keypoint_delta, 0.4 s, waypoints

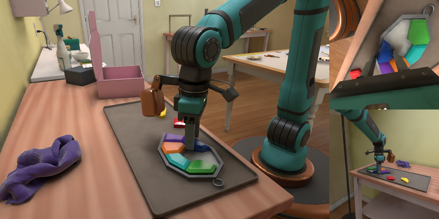R 65 295 484, 0 100 0, -32 0 -95, 50. Camera 326, -1 40 91, 100 1 0

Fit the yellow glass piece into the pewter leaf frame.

R481476543480501509522501493
